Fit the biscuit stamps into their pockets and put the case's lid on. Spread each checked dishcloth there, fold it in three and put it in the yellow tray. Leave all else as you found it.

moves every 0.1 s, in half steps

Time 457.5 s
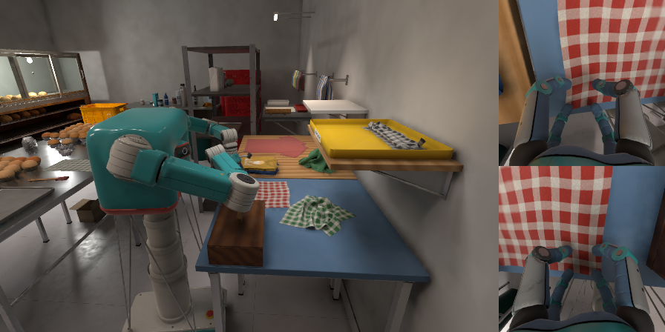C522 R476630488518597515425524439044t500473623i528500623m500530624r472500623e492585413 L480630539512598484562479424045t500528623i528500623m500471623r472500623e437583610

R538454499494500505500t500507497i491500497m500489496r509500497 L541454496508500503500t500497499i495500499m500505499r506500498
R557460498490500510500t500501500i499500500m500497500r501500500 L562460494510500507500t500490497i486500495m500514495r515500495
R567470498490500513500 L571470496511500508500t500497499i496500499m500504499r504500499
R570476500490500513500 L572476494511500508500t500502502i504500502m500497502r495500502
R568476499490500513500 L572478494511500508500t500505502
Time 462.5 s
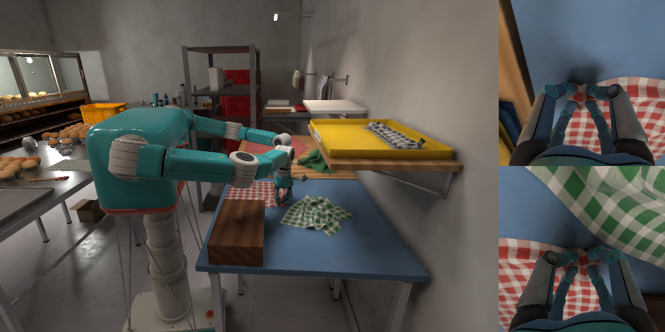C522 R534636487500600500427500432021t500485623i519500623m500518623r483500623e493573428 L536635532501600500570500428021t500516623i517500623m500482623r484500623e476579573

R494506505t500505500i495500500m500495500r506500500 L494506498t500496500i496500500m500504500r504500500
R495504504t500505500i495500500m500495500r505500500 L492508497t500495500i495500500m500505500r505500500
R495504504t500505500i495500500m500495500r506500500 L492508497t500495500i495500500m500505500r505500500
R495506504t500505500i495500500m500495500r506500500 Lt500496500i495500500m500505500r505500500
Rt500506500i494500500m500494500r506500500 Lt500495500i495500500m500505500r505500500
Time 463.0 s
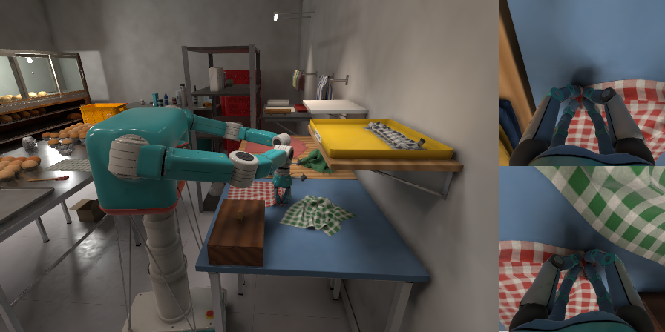C522 R533635488500600500427500432010t500490624i513500624m500514624r490500624e493573428 L536634531501600500570499428009t500510623i511500623m500488623r490500624e476579573

R497506500t500501499i494500499m500493499r503500499 Lt500494500i494500500m500505500r506500500
R497506500i493500499m500497498r502500498 L497508500t500499499i493500499m500506499r501500499
Ri492500499m500498498r502500498 Li498500499m500507499
Rt500505498i496500498m500494498r505500498 Lt500495498i495500498m500505498r506500498
Rt500517491i480500486m500477487r523500486 Lt500482491i477500486m500522486r524500486
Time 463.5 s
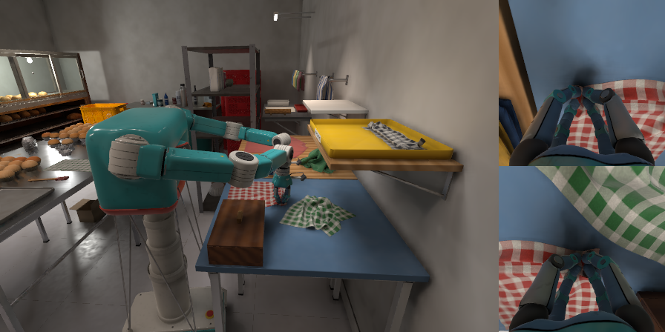C522 R533635488500600500427500432009t500490624i509500624m500513624r489500624e493573428 L536634531501600500570500428007t500510624i510500625m500490625r490500624e476579573

Rt500527481i467500471m500464472r537500470 Lt500472481i464500470m500534471r536500471
Rt500531474i462500460m500459460r542500458 Lt500467472i459500457m500540458r542500457
Ri464500463 Lt500468473i459500458m500540459
Lr541500459
Rr540500459 Lt500469474i460500459
R497498498 L494502501500502500500
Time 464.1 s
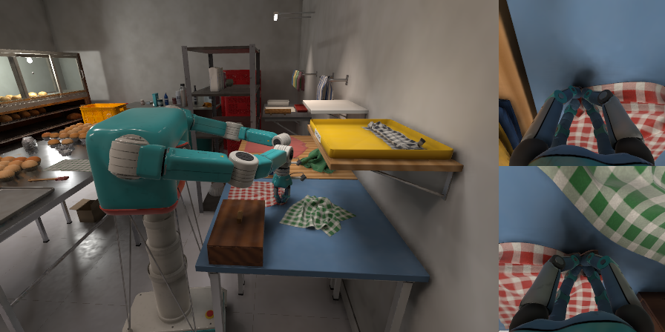C522 R533635488500600500427500432004t500492623i506500622m500510623r491500624e493573428 L536634531500600500570500428003t500507624i508500624m500491623r492500624e476579573

R494488495500504500500 L493494500502506501500
R489476494500508500500m500461462 L488480499502510501500
R484464495500510500500 L487464498500512500500
R480458497497508500500 L483458500500508500500
R478458499 L480460503500504500500m500539460
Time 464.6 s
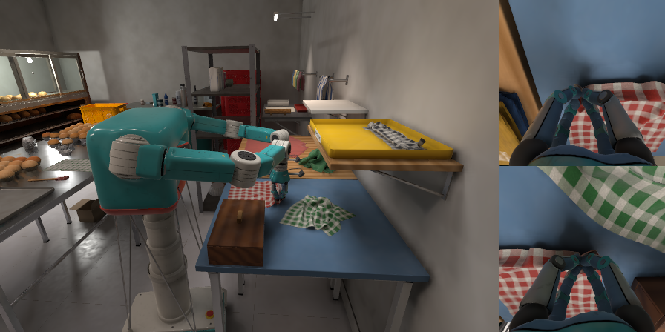C522 R530629487500600500423500436004t500492623i506500622m500510623r492500624e494571424 L533629531500600500564500423003t500507624i508500624m500491623r492500624e476577575

R478460499 L478460503
R478462499 L478460503
R476462499 L476462505
R474462501 L474462505
R472464501500500500500 L472464504
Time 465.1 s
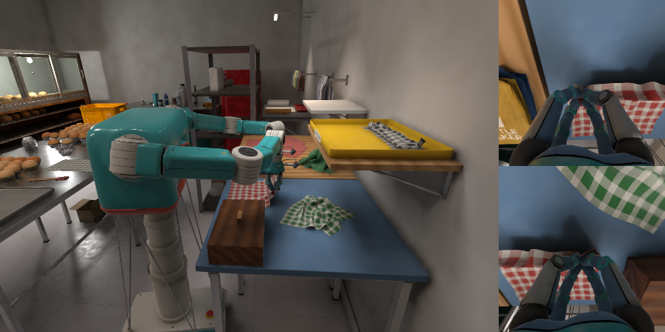C522 R524619488500600500423500436004t500492623i506500622m500510623r492500624e496566421 L527619531500600500563500423003t500507624i508500624m500491623r492500624e474573581

R472464501 L472464504
R472464501 L471464505
R469466501 L471464505e493472522
R469466501 L469466504e493468522
R470466500 L469466504
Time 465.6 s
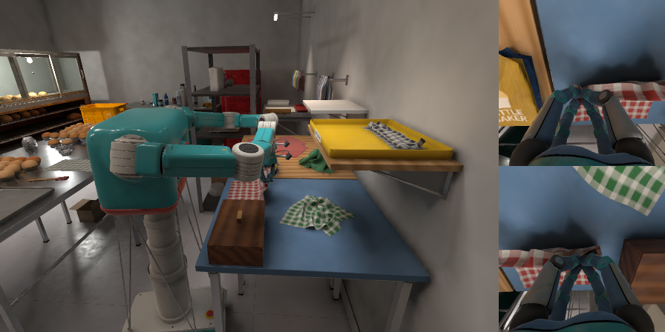C522 R516610489500600500423500436004t500492623i506500622m500510623r492500624e497563419 L519610532500600500563500423003t500507624i508500624m500491623r492500624e472567586

R467470500 L468468506e490478520
R463474502 L465472506e489470522
R463476502 L462476507e486474522
R462478501 L461478505e485480524
R459480501e504478495 L459480504e486490519
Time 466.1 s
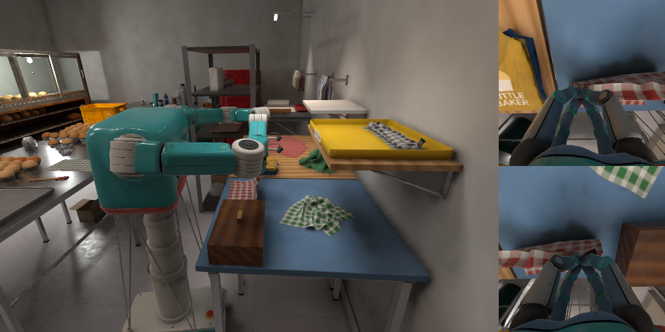C522 R507603490500600500423500437004t500492623i506500622m500510623r492500624e497560419 L510603533500600500563500423003t500507624i508500624m500491623r492500624e469561592

R459482501 L458480506e486492519
R459480501 L460480507
R459480501 L461480505
R466482502 L466482505
R473488502e500482503 L474488505e489484512
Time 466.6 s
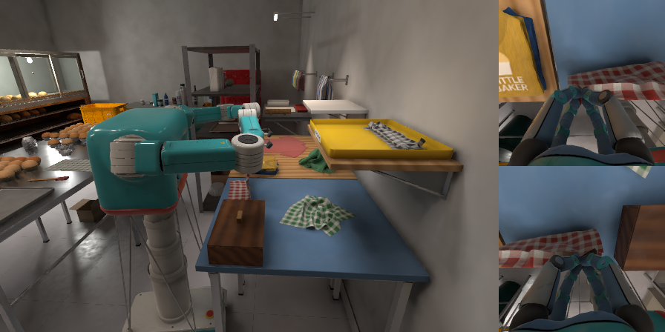C522 R497599491500600500423500437004t500492623i506500622m500510623r492500624e498557419 L499599534500600500563500423003t500507624i508500624m500491623r492500624e465559596

R482492501 L484492505e492486507
Le495494506
hold
hold
L499496502
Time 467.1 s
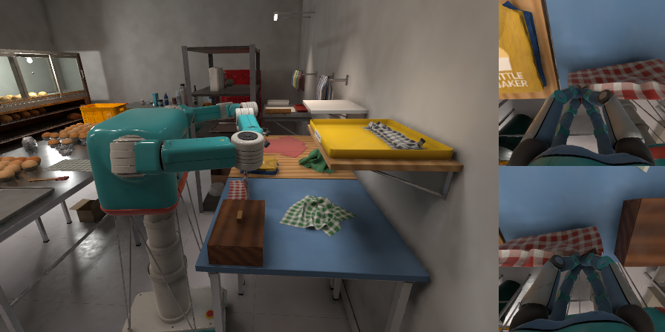C522 R494598491500600500423500437004t500492623i506500622m500510623r492500624e498554419 L498598534500600500563500422003t500507624i508500624m500491623r492500624e464557597

hold
hold
hold
R494500498500498500500 L492502501500496500500
R487502500500494500500 L483504502500494500500
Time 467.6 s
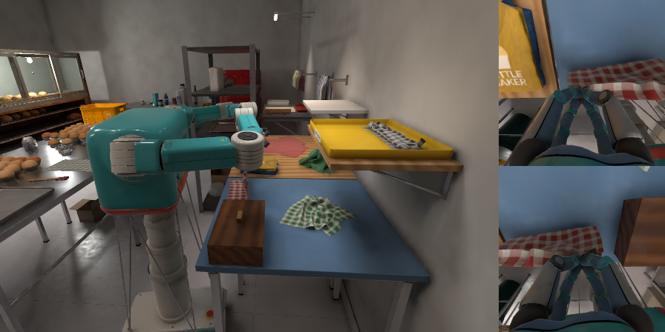C522 R494598491500600500423500436004t500492623i506500622m500510623r492500624e498555419 L496598534500600500565500424003t500507624i508500624m500491623r492500624e464557597

R480506500498492499500 L476508502500492500500
R476508502498490499500 L469514501500490500500
R473512502500492500500 L467516500500490500500
R472516501500494500500 L467518500
R473520502500496500500 L467522500499496502500
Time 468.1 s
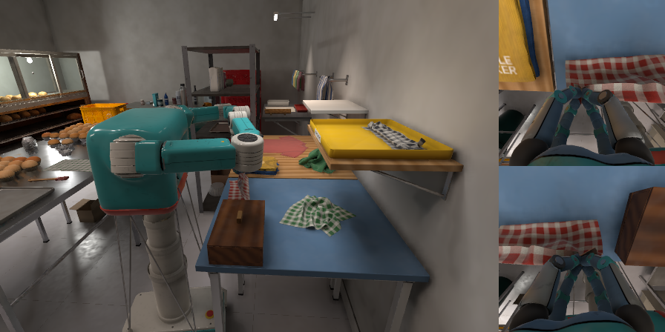C522 R487602491500600500428500431004t500492623i506500622m500510623r492500624e497556420 L488603534500600500569500428003t500507624i508500624m500491623r492500624e461559600

R473522502 L469524501
R474524501 L472524501
R476524499 L472522501
R476524499 L473524502
R474526501 L474526501
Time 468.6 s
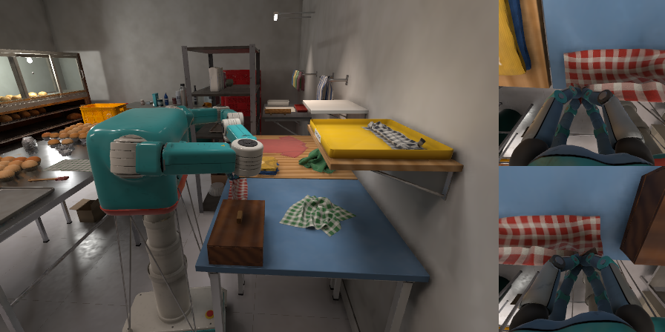C522 R481609492500600500428500430004t500492623i506500622m500509623r492500624e497561421 L481610535499600500570500429003t500507624i508500624m500491623r492500624e458563603

R477526500 L474526501
R480526500 L477526500
R478528499 L479528501
R479526501 L479528501
R482520501 L482522501
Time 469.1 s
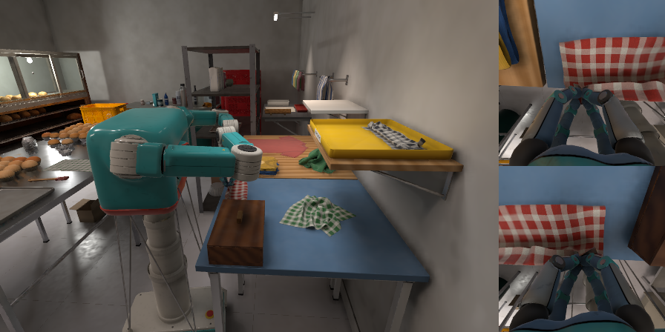C522 R476617492500600500428500430004t500492623i506500622m500509623r492500623e496565423 L476619535499600500570500429003t500507624i508500624m500491623r492500624e455567604

R487514500 L487514500
R494506498 L493506500
hold
R498498499
hold
R500498500
R506500499 L503500500
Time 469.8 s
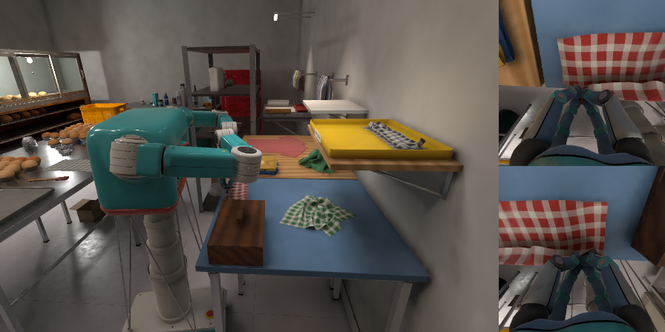C522 R475619492500600500428500430004t500492623i506500622m500509623r492500623e496567423 L474620535499600500570500429003t500507624i508500624m500491623r492500624e454569604

R510504500 L510502500501500498500
R516508499 L516506499
R521510499 L520508500
R523514500 L520512500501502498500
R522516501 L520514500
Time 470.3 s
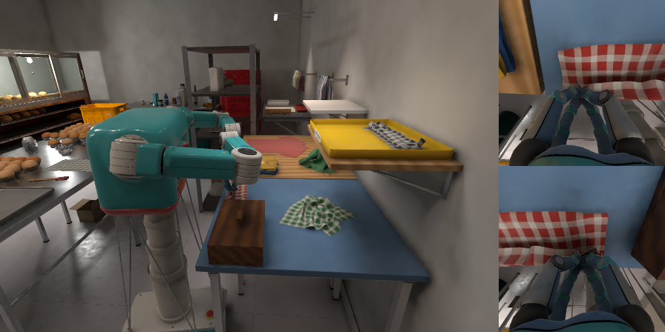C522 R479622492500600500428500430004t500492623i506500622m500509623r492500623e496568422 L479623535500600500570500428003t500507624i508500624m500491623r492500624e456570603

R520518500502500501500 L518516499
R517520500 L517516500
R516520499 L517516500
R513520500 L516518499
R511524498 L511522498
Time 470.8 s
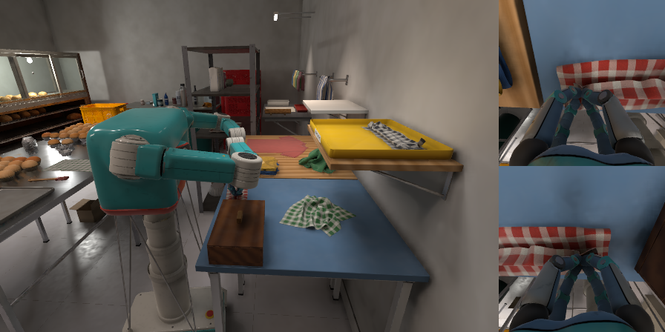C522 R485628492500600500428500430004t500492623i506500622m500509623r492500623e495571421 L484628535500600501569500428003t500507624i508500624m500491623r492500624e457573601

R507524500 L507522500
R504518501 L503516500
R501514498 L501510498
L501504498
R500500500i465500464
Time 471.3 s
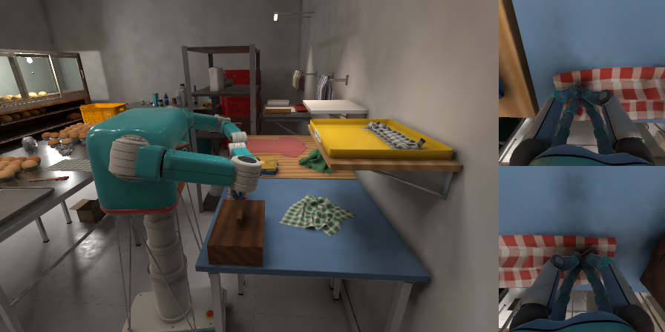C522 R486633492500600500428500430004t500492623i506500622m500509623r492500623e495573420 L486632534500600501569500428003t500507624i508500624m500491623r492500624e457576600

hold
hold
hold
R497502500 L497502500499500502500
R497506500498500499500 L497506500
R498504499
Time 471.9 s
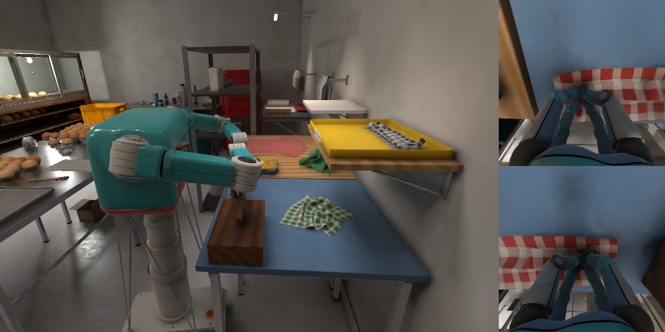C522 R486634492500600500428500430004t500492623i506500622m500509623r492500623e495574421 L486633535500600500570500428003t500507624i508500624m500491623r492500624e457576601

L498500499
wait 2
Rt500529475m500462462r539500460 Lt500470475i460500460m500539461r540500460
Rt500520484i475500477m500471475r530500474 Lt500480484i470500474m500529475r530500474
Rt500498496i500500495m500496494r504500493 Lt500502496i496500493m500504493r504500493
Rt500483500i520500501m500516500r483500499 Lt500518499i517500499m500484499r484500499
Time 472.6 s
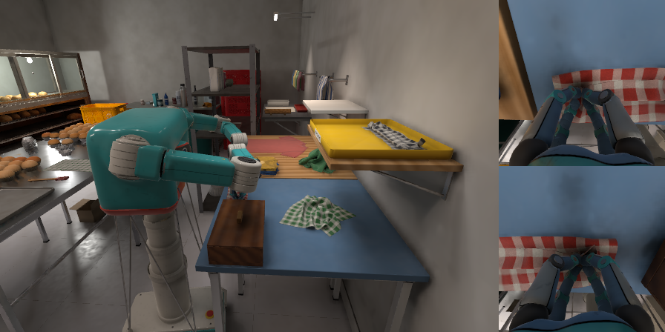C522 R486634492500600500428500430006t500491622i506500621m500510622r491500623e495574421 L486634534500600500569500428005t500508622i509500623m500491623r491500623e457576600

Rt500480501i523500502m500519501r480500500 Lt500521500i521500500m500480500r480500500
Ri522500504m500519502r480500502 Lt500518502i520500502m500480502r480500502
Rt500494500i516500502m500509501r490500501 Lt500507501i510500501m500490501r490500501
Rt500499500i510500501m500502500r497500501 Li503500501m500497501r497500501
Ri502500500 Lt500499500m500501500
